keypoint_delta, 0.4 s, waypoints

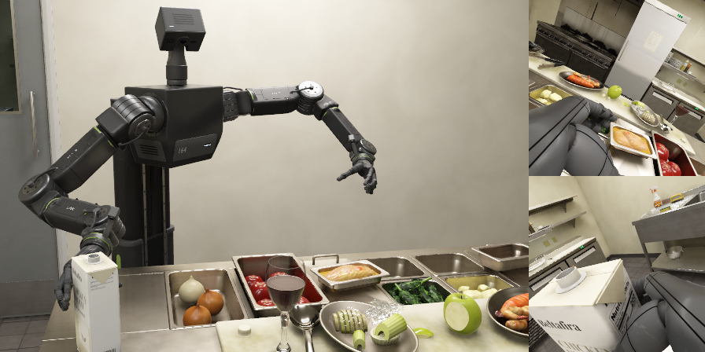R -319 445 963, 56 45 -70, -79 4 -61, 81, tips 13 -10 103, 17 89 104, 4 90 105, -10 90 102, -24 88 86. L 269 363 1573, -69 37 -62, -67 0 74, 81, tips 12 11 103, 17 -89 104, 3 -90 105, -11 -90 102, -24 -88 86. Camera 572, 0 22 98, 100 -2 0

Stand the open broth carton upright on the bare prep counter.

R471484541t500500500i500500500m500500500r500500500l500500500 L500500500500500500500500500t500500500i500500500m500501501r500500500l500500500
